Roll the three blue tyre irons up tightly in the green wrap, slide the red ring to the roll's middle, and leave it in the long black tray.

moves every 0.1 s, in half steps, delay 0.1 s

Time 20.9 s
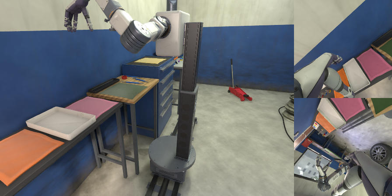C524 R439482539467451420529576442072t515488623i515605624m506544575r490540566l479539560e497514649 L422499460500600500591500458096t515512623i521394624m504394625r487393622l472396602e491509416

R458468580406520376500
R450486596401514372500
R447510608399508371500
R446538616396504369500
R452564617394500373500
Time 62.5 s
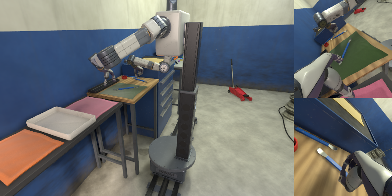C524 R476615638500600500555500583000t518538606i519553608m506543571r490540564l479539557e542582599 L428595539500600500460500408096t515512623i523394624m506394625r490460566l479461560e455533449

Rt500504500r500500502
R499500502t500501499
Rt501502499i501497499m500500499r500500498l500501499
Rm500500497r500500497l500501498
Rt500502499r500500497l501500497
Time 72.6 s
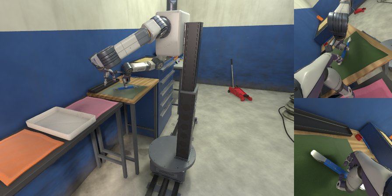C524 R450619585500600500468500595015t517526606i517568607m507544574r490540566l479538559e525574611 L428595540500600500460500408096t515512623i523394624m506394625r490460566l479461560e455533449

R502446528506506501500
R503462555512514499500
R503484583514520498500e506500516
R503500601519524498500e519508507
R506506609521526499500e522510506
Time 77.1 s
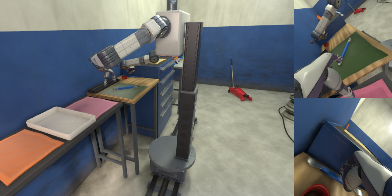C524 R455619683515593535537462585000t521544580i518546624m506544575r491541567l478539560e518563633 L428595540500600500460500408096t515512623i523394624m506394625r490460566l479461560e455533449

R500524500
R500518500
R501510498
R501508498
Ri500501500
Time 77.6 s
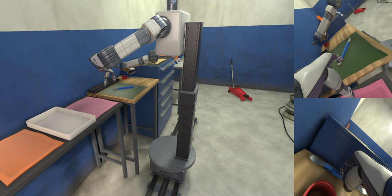C524 R455622683515592535537462585000t521544580i518546624m506544575r491541567l478539560e517562631 L428595539500600500460500408096t515512623i523394624m506394625r490460566l479461560e455533449

hold
Ri500502501
R500504500498500499500i499502501
R502504496i499503501
R506504492i499503501
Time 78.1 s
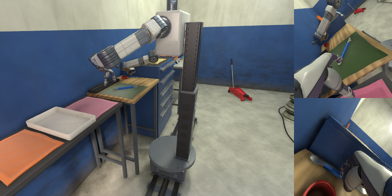C524 R455622683515593535537462585000t521544580i517548624m506544575r491541567l478539560e517562631 L428595539500600500460500408096t515512623i523394624m506394625r490460566l479461560e455533449

R510504487e516508508
R511504485
R509502485i500498499
R509500485
R508500488
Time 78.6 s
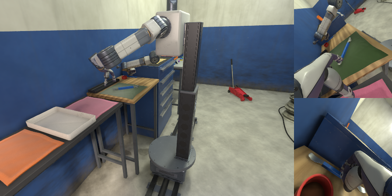C524 R457622680515593535537462585000t521544580i517549625m506544575r491541567l478539560e520565632 L428595540500600500460500408096t515512623i523394624m506394625r490460566l479461560e455533449

Ri499502501
Ri499502501
hold
Ri501496499
R503500495
R510500487
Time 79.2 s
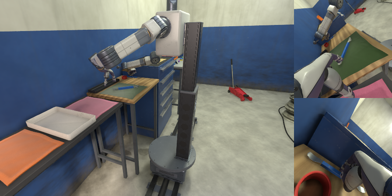C524 R458622679515593535537462585000t521544580i517550625m506544575r491541567l478539560e521565632 L428595540500600500460500408096t515512623i523394624m506394625r490460566l479461560e455533449

R516500479
R517500477i500498499
R517500477
R517500477
R517502477i500498499
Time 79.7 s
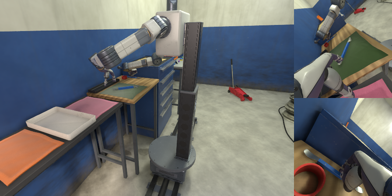C524 R462622674515593535537462585000t521544580i517548624m506544575r491541567l478539560e527569632 L428595540500600500460500408096t515512623i523394624m506394625r490460566l479461560e455533449

R516502479i500499500
R514492484i500498500
R508476493
R498470499494500504500i500499500
R491472500483500508500i500501500
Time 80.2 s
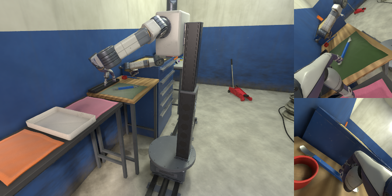C524 R465619670514593533537464586000t521544580i517546624m506544575r491541567l478539560e531571632 L428595539500600500460500408096t515512623i523394624m506394625r490460566l479461560e455533449

R487480500473500510500
R486484498467500513500
R484486497466500515500
R484486497466500515500
R486490498473500511500
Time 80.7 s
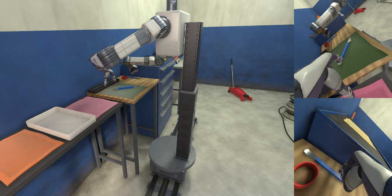C524 R460614668503600506540493592000t521544580i518545624m506544575r491541567l478539560e532570635 L428595540500600500460500408096t515512623i523394624m506394625r490460566l479461560e455533449

R492496498486500507500
hold
R500500500
hold
Rt500501502i499505502
Rt499499516i497519505
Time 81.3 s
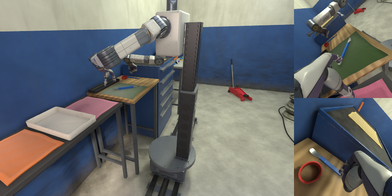C524 R459614668500600500540500592000t521544581i518546624m506544575r491541567l478539560e532570635 L428595540500600500460500408096t515512623i523394624m506394625r490460566l479461560e455533449

Rt497483538i497538505
Rt495454540i498547500l501500500
Rt495449525i499540496
Rt497463506i500524495
Rt499483498
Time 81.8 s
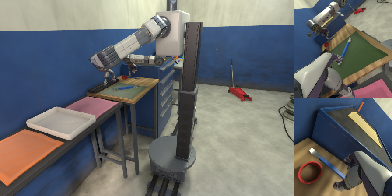C524 R459614668500600500540500592064t515494625i514602625m506544575r491541567l478539560e532570635 L428595540500600500460500408096t515512623i523394624m506394625r490460566l479461560e455533449

Rt500494498i501503499
Rt500497499
hold
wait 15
Rt500502501i500498501
R498500504500502500500t500516501i500483499
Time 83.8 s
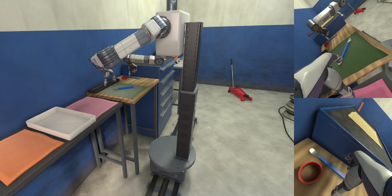C524 R459614668500600500540500592070t515489623i515604624m506544575r491541567l478539560e532570635 L428595540500600500460500408096t515512623i523394624m506394625r490460566l479461560e455533449

R496502505
R493502506500504500500i500487495
R493504506500504500500i501487483
R495502506500504500500i501489485
R495502506500504500500t500499497i501491490
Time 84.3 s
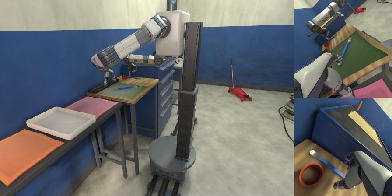C524 R458615669500600500543500590041t515505625i516577610m506544575r491541567l478539560e530569635 L428595540500600500460500408096t515512623i523394624m506394625r490460566l479461560e455533449

R495502506500504500500t501505493i501491498
R495504506500504500500t501511485i501495500
R495504506500504500500t500510484i500495500
R495502506500504500500t500509489i500497500
R495502506500504500500t500509496
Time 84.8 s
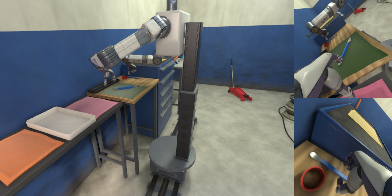C524 R457615671500600500546500589023t516518607i517568608m506544574r491541567l478539560e527568634 L428595540500600500460500408096t515512623i523394624m506394625r490460566l479461560e455533449

R495502506500506500500
R496504505t500502499i501495498m500500499r500500498l500501499
R494504504500504500500i500499500m501500500r500500499l500501500
R493502506500504500500t501503499i500501500
R495502506500504500500t501504499i501497499m500500499l501500500
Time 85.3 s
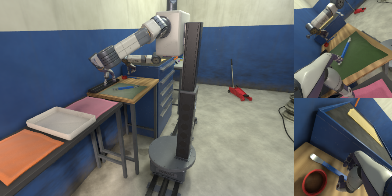C524 R455616672500600500550500587018t516523606i517567608m507544574r491541566l478539559e524566634 L428595540500600500460500408096t515512623i523394624m506394625r490460566l479461560e455533449

Rt501510497i502491496m500500497r499500497l501500498
Rt500501500i499501500m500500501r499500501l501500500
Rt500499501i499505502m500500502r500500501l500500501
R500500500
R500502500
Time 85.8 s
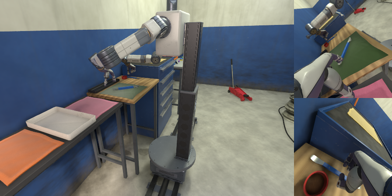C524 R455616673500600500550500586014t517527606i517567608m506544574r490540566l479539560e524566634 L428595540500600500460500408096t515512623i523394624m506394625r490460566l479461560e455533449

R500516500
R500530500
R501536498500502500500e498498499
R500532500
R500528500
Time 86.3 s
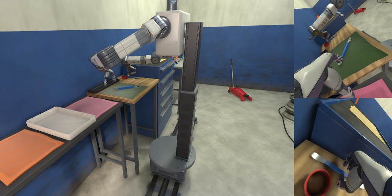C524 R455623673500600500551500586014t517527606i518567608m506544575r490541566l479539560e523566633 L428595540500600500460500408096t515512623i523394624m506394625r490460566l479461560e455533449

R500524500
R500522500
R500518500
R500512500
R500504500
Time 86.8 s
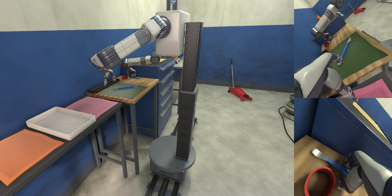C524 R455628673500600500551500586014t517527606i518567607m506544575r490541566l479539560e522566632 L428595539500600500460500408096t515512623i523394624m506394625r490460566l479461560e455533449

hold
hold
Rt500505500i500495500
R500502500
Ri500495500
Ri500501500
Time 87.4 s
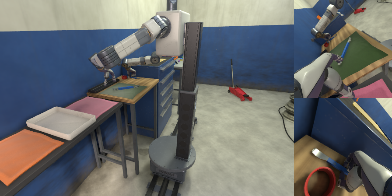C524 R455628673500600500551500586008t517531606i518564608m506544575r490541566l479539560e522566632 L428595540500600500460500408096t515512623i523394624m506394625r490460566l479461560e455533449

Rt500498500i500499500
Rt500500499i500496499m500500498r500500498l500500498
R500502500m500500497r500500497
Rt501503499i501496499m500500497l500500497
Ri501496499m500500497r500500498
Rt501504499
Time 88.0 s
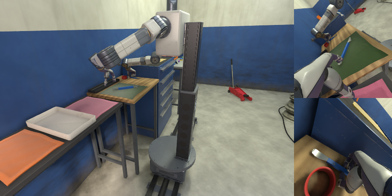C524 R455628673500600500551500586008t517530606i518562607m506544571r490540563l478539557e522566632 L428595540500600500460500408096t515512623i523394624m506394625r490460566l479461560e455533449

Ri500495498m500500498r500501498l500501499
Rt500505498i500494498m500500498l500501498
Ri501493498m500500498r499501498
Rt500506497i501492497m500500498r499501498l501500498
hold
Rt501508496i502491496m500500498r500500498l500501498
hold
Rt501509496i502490495m500501498r500501498
hold
R499500502t500510496i501489495m500501498r500501498l500500499
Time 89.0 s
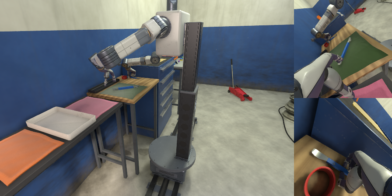C524 R455628673500600500551500586008t518531606i518562608m506545565r490543557l478541552e522566632 L428595539500600500460500408096t515512623i523394624m506394625r490460566l479461560e455533449

R500496500
R500490500
R500482500
R500476500
R500472500
R500462500
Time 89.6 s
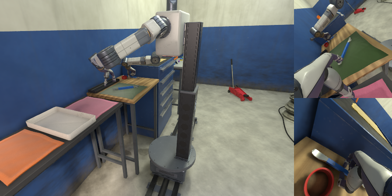C524 R455624673500600500551500586008t517531607i518562608m507545564r490543556l478541551e523566633 L428595540500600500460500408096t515512623i523394624m506394625r490460566l479461560e455533449

R498454499
R499454497
R499456488500498500500
R499466464500490500500
R498478435500480500500
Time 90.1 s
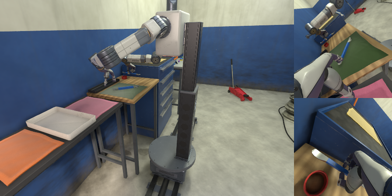C524 R455613671500600500550500587008t517531607i518562608m507545564r490543556l478541551e525567634 L428595540500600500460500408096t515512623i523394624m506394625r490460566l479461560e455533449

R494490413500476500500
R493496402500472500500e516520475
R494498400500472500500e515518474
R494498400500472500500e511518472
R494498400498472499500e507516470
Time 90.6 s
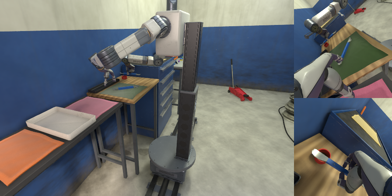C524 R454611648499600500529500596008t517530607i518562608m507545564r490543556l478541551e530572627 L428595540500600500460500408096t515512623i523394624m506394625r490460566l479461560e455533449

R494498400498472499500e506514469
R494498400500472500500e502512468
R494498400500472500500e500510467
R494498400500472500500e497508468
R496498401498474499500
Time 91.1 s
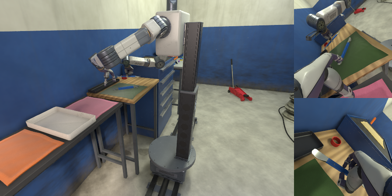C524 R452611619500600500501500600008t517530607i518562608m507545564r490543556l478541551e530575619 L428595540500600500460500408096t515512623i523394624m506394625r490460566l479461560e455533449

R496498401498472499500
R493496402500472500500
R494498400500472500500
R494500404500474500500e487500467
R495508420500478500500e483496483
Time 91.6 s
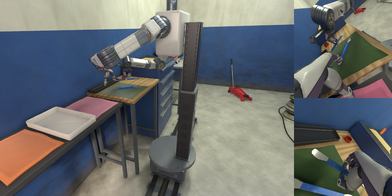C524 R451611593500600500476500597008t517530607i518562608m507545564r490543556l478541551e528576609 L428595539500600500460500408096t515512623i523394624m506394625r490460566l479461560e455533449

R496516443498484499500e483492499
R499528469498490499500e487492509
R501534489e491492515
R500526500e497496512
Re497498505
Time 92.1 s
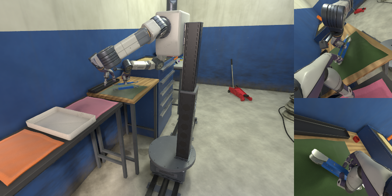C524 R450617585500600500468500595008t517530607i518562608m507545564r490543556l478541551e525574610 L428595540500600500460500408096t515512623i523394624m506394625r490460566l479461560e455533449

hold
hold
R500508500
R500516500
R501516498
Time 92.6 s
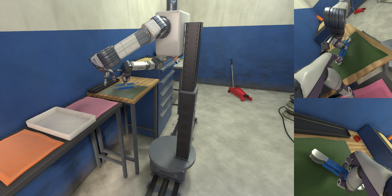C524 R450619585500600500469500595008t517530607i518562608m507545564r490543556l478541551e525575610 L428595540500600500460500408096t515512623i523394624m506394625r490460566l479461560e455533449

R501510498
R500508500
R500508500
hold
hold
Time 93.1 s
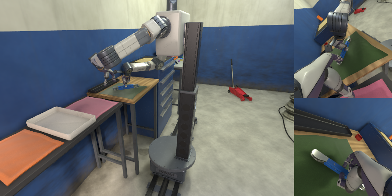C524 R450622585500600500468500595008t517530607i518562608m507545564r490543556l478541551e526575610 L428595540500600500460500408096t515512623i523394624m506394625r490460566l479461560e455533449

hold
R500500500t500505497i501495497 Lt500489501i500515501m500512500
Rt500501500i500499500
Rt500498500i500502500 Lt500486501i501512500m500512500
Rt500495501i500504500 Lt500488500i501511500m500512500
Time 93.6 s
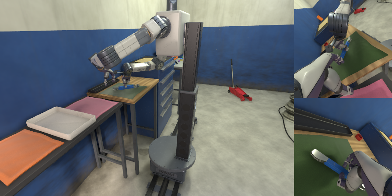C524 R450622585500600500469500595009t517530607i518562608m507545564r490543556l478541551e526575610 L428595540500600500460500408077t515500624i523410625m506406625r490460566l479461560e455533449

Ri499505500 Lt500488500i500512500m500512500
Rt500497500i499504500m500499504r500499502l500500502 Lt500489500i500512500m500512500
Rt500499499m500499507r500498506l501497503 Lt500489500i500512500m500512500
Rt500500499m500499507r500499505l501498505 Lt500490500i500507500m500512500
Rm500500506l501499502 Lt500490500i500505500m500505500
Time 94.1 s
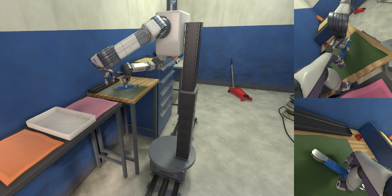C524 R450622585500600500468500595015t517526607i517568608m507544570r490541561l478539555e526575609 L428595540500600500460500408041t515483625i524427626m506425625r490460566l479461560e455533449

Rm500500504r500500502l501500502 Lt500497500i500503500m500505500
Rr500500502l500500502 Lt500497500
Ri500500499r500500502l500500502 Lt500498499i500502499m500502499
Rr500500502l500500502 Lt501490498i499506499m500505498r500500498l500500498
Lt500497500i500502500m500502500r499500500l501500500
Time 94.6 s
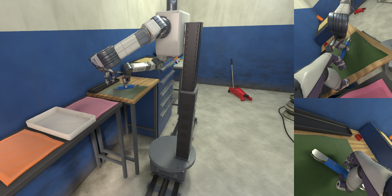C524 R450622585500600500469500595015t517526607i517568608m507544574r490541564l478539558e526575609 L428595540500600500460500408028t515475624i524432625m506431624r490460566l479461559e455533449

Rl501500502 Lt500494499i500503500m500504500r500500498l500500499
Rr500499501 Lt499504501i500497501m501498501r500500501l500500501
Rl500500501
Rr500499501 Li500497500
R500492500 Lm500499500
R500480500
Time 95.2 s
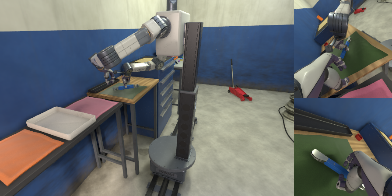C524 R450622585500600500469500595015t517526607i517568607m507544574r490540566l478539560e526575610 L428595540500600500460500408030t515476624i523431625m507431625r490460566l478461560e455533449

R499464502 L514506498
R499450502 L542516495
R501446507500494500500 L563524492500502500500
R501448521500482500500e497490543 L570524491
R498462541500464500500 L568524492
